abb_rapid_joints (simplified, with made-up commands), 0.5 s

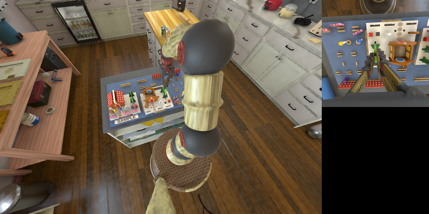R joints 29 -3 30 101 0 53 -8, 447 -231 198, -1 0 -100, 35 94 0, 6. Torso joints 221. Base. Camera 28 148 836, 39 -31 -87, -62 -79 0
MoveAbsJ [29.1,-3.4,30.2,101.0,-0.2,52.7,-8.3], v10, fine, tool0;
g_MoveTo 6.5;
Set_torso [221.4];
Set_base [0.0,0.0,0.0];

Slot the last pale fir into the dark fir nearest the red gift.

MoveAbsJ [29.0,-2.6,31.2,101.3,-0.2,50.5,-8.2], v40, fine, tool0;
g_MoveTo 0.0;
Set_base [-0.1,0.0,0.0];
